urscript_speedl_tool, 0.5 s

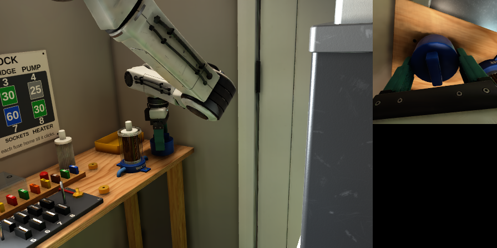R -100 366 1006, 0 100 0, -6 0 -100, 77. Base. Camera 405, -2 29 96, 100 5 0

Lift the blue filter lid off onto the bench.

speedl(in_tool([-0.001, 0.000, 0.007, -0.01, 0.00, 0.00]), a=5)
rq_move(0)
set_base([0.000, 0.000, 0.000])
